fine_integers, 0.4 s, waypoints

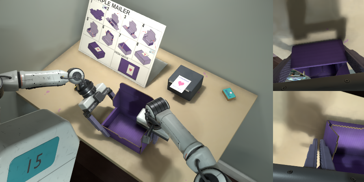R 501 -65 55, 11 9 -99, 0 100 10, 7. L 503 114 21, 0 -69 -73, 100 -1 0, 120. Base. Camera -15 -336 1087, 52 34 -78, 54 -84 -1
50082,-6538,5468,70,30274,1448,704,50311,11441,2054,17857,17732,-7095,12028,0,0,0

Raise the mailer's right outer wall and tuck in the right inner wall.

50056,-6962,8884,-230,29877,5310,3014,50339,11540,1872,18014,17884,-6910,11542,-1,-1,1
